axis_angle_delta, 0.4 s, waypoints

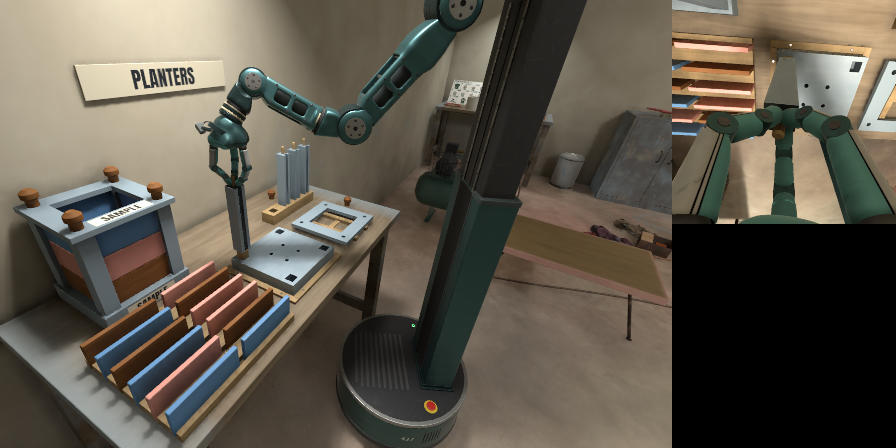R 588 116 1062, 0 0 -100, -79 -61 0, 3, tips 0 -10 151, 4 2 150, -13 7 151. Base. Camera 301 893 1398, 1 -87 -50, -100 -5 6

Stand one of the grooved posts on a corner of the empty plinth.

position: 0.2 -1.4 -1.9; gripper: 2.9; thumb: -0.1 2.9 -2.0; index: -2.2 -1.6 -2.0; middle: 3.3 -2.6 -3.2
base: 0.0 0.0 0.0
